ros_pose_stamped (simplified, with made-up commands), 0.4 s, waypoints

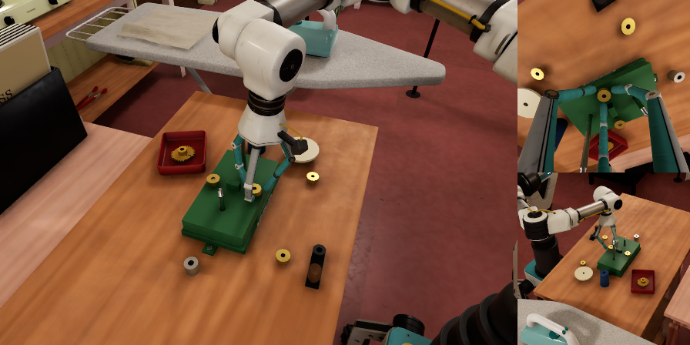R 515 -17 66, 11 1 -99, 76 65 9, 35, tips 0 -24 200, 20 12 200, -21 12 199. Camera 286 424 598, 32 -64 -70, -90 -44 -1
pose: {position: {x: 0.5151, y: -0.0168, z: 0.0663}, orientation: {x: 0.418, y: 0.907, z: 0.027, w: 0.047}}
gripper: {position: 0.0346}
thumb: {thumb_x: 0.0000, thumb_y: -0.0238, thumb_z: 0.1998}
index: {index_x: 0.0202, index_y: 0.0121, index_z: 0.1995}
middle: {middle_x: -0.0207, middle_y: 0.0116, middle_z: 0.1993}

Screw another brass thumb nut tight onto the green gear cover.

pose: {position: {x: 0.5147, y: -0.0162, z: 0.0632}, orientation: {x: 0.416, y: 0.908, z: 0.027, w: 0.048}}
gripper: {position: 0.0330}
thumb: {thumb_x: 0.0000, thumb_y: -0.0208, thumb_z: 0.1998}
index: {index_x: 0.0182, index_y: 0.0105, index_z: 0.1995}
middle: {middle_x: -0.0183, middle_y: 0.0107, middle_z: 0.1993}
